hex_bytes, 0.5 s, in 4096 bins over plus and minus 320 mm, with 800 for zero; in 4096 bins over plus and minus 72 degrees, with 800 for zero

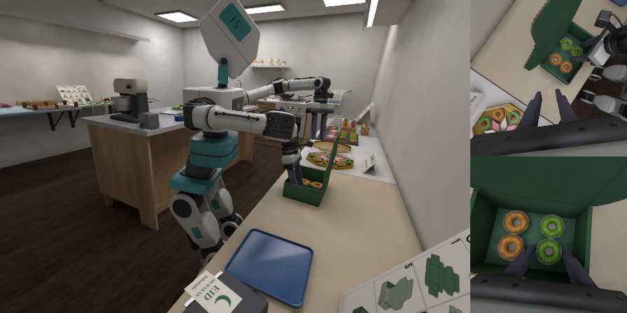R 300 450 844, 28 95 -17, -52 0 -86, 73. L 424 258 1035, 1 98 -21, -97 -4 -23, 35. Base. Camera 1290, 1 34 94, 100 -4 0

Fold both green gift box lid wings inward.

8F68875648487DD7387508D46FD81475188EAA1B9E800800800
